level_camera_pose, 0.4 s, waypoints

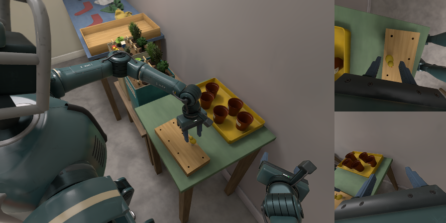R 325 566 266, 46 50 74, 84 2 -54, 82. L 75 670 445, 7 98 -16, -90 0 -43, 50. Base. Camera 770, -4 75 66, 100 5 0
R581642317546550574584502446082 L519668361507598484410500457050 B500500500

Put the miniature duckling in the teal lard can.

R581642317546550573584502446082 L519676361507598484410499457039
